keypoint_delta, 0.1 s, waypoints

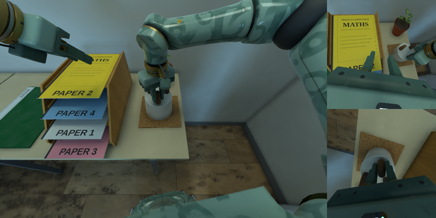R -22 317 296, -1 100 -1, -86 -2 -51, 22. L -227 152 290, 18 77 61, 95 2 -31, 37. Base. Head -10 53. Camera 454, 0 80 60, 100 0 0

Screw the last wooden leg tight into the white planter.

R501506500481499489519499512 L501500500503499498495499501 B500500500 E500497
